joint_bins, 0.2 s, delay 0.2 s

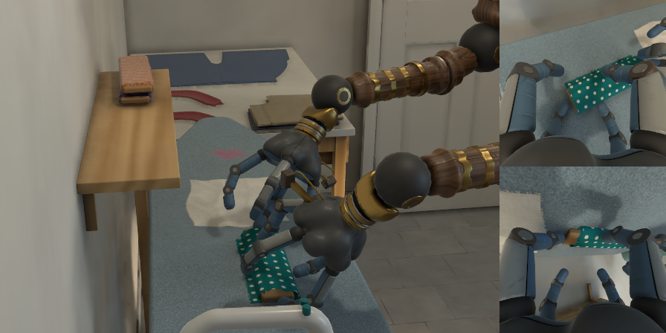R joints 15 4 -38 87 15 -46 -51, 695 47 931, 58 42 -70, 15 79 59, 100, tips 0 -59 179, 60 0 178, 0 60 179, -60 0 179. L joints -20 0 34 90 37 -62 88, 693 239 930, 59 -40 -70, 17 -79 59, 100, tips 0 60 179, 60 0 179, 0 -59 179, -60 0 178. Torso joints 637. Base. Camera 866 1304 1563, -11 -92 -38, -99 13 -1

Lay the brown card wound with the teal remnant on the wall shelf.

126 129 127 128 126 128 132 131 128 128 128 128 128 128 128 128 128 128 128 128 127 128 127 129 127 129 131 130 128 128 128 128 128 128 128 128 128 128 128 128 128 128 128 128
